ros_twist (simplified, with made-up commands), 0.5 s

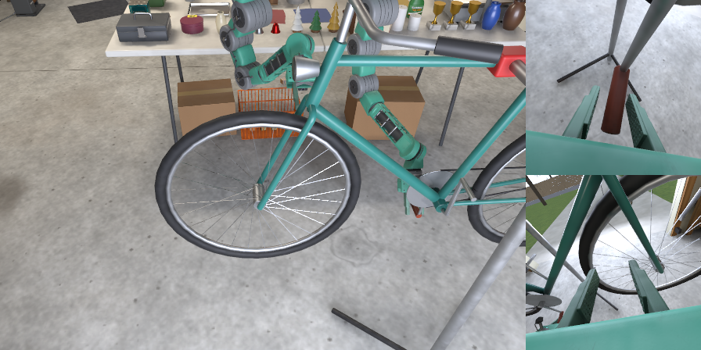R 442 -82 976, 92 0 -40, 0 -100 0, 50. L 509 359 514, 66 0 -75, 0 -100 0, 44. Base. Camera 1510 -285 1700, -73 4 -69, 6 100 0

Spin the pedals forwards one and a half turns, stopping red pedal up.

right_twist: {linear: {x: 0.000, y: 0.000, z: 0.000}, angular: {x: 0.00, y: 0.00, z: 0.00}}
right_gripper: {position: 0.050}
left_twist: {linear: {x: 0.000, y: -0.001, z: 0.000}, angular: {x: 0.00, y: 0.00, z: 0.00}}
left_gripper: {position: 0.012}
cmd_vel: {linear: {x: 0.000, y: 0.000}, angular: {z: 0.000}}
